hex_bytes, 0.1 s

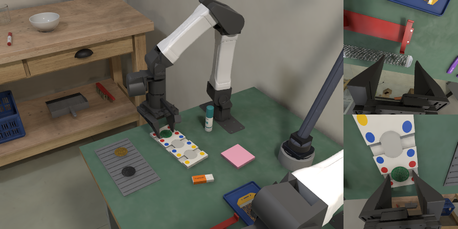R -22 717 867, 0 100 -1, -80 0 -60, 55. L 183 609 295, -1 100 0, 52 0 -85, 75. Camera 1535, 0 60 80, 100 0 0

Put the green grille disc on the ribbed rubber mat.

8008008008008008004E9800800800800800800000
